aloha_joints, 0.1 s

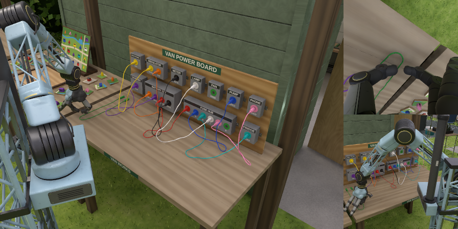R joints -100 47 -25 105 -143 -28 87, 169 686 41, 4 14 -99, -82 57 4, 13, tips 0 -19 157, 30 122 159, 0 17 160, -30 125 157. Torso joints 535. Base. Camera 178 -888 985, 29 79 -54, 94 -34 1
[-1.746, 0.815, -0.430, 1.827, -2.502, -0.482, 1.512, 0.08, 0.000, -0.019, 0.157, 0.030, 0.122, 0.159, 0.000, 0.017, 0.160, -0.030, 0.125, 0.157, 0.535, 0.000, 0.000, 0.000]

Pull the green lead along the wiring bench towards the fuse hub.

[-1.745, 0.831, -0.424, 1.823, -2.480, -0.467, 1.524, 0.09, 0.000, -0.019, 0.157, 0.030, 0.125, 0.156, 0.000, 0.017, 0.160, -0.030, 0.125, 0.156, 0.535, 0.000, 0.000, 0.000]
